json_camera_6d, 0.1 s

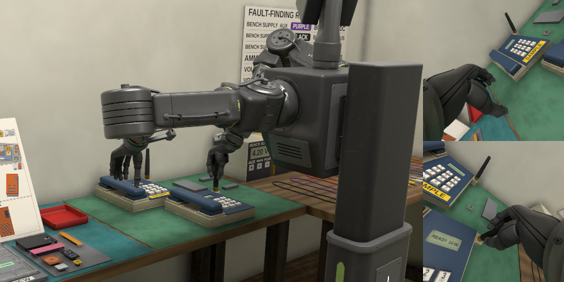R 14 101 1675, -6 97 23, -51 -22 83, 17, tips 12 24 105, 21 53 105, 5 54 106, -8 35 49, -18 34 45. L -211 99 1451, -5 98 21, 56 20 -80, 60, tips 12 -3 105, 17 -75 105, 4 -76 106, -11 -76 102, -22 -76 91. Base. Camera 526, 5 -98 -21
{"right": {"position": [0.014, 0.101, 1.675], "rotation": [-0.857, 0.068, -0.511, -0.512, -0.222, 0.830], "gripper": 0.017, "thumb": [0.012, 0.024, 0.105], "index": [0.021, 0.053, 0.105], "middle": [0.005, 0.054, 0.106], "ring": [-0.008, 0.035, 0.049], "little": [-0.018, 0.034, 0.045]}, "left": {"position": [-0.211, 0.099, 1.451], "rotation": [0.828, -0.078, 0.556, 0.559, 0.199, -0.805], "gripper": 0.060, "thumb": [0.012, -0.003, 0.105], "index": [0.017, -0.075, 0.105], "middle": [0.004, -0.076, 0.106], "ring": [-0.011, -0.076, 0.102], "little": [-0.022, -0.076, 0.091]}, "base": [0.000, 0.000, 0.000]}

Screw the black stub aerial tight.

{"right": {"position": [0.016, 0.101, 1.676], "rotation": [-0.568, 0.138, -0.811, -0.820, -0.180, 0.543], "gripper": 0.017, "thumb": [0.012, 0.024, 0.104], "index": [0.020, 0.054, 0.105], "middle": [0.005, 0.054, 0.106], "ring": [-0.008, 0.035, 0.053], "little": [-0.018, 0.034, 0.048]}, "left": {"position": [-0.210, 0.099, 1.452], "rotation": [0.827, -0.076, 0.556, 0.559, 0.199, -0.805], "gripper": 0.061, "thumb": [0.013, -0.003, 0.105], "index": [0.017, -0.075, 0.105], "middle": [0.004, -0.076, 0.106], "ring": [-0.011, -0.076, 0.102], "little": [-0.023, -0.077, 0.091]}, "base": [0.000, 0.000, 0.000]}
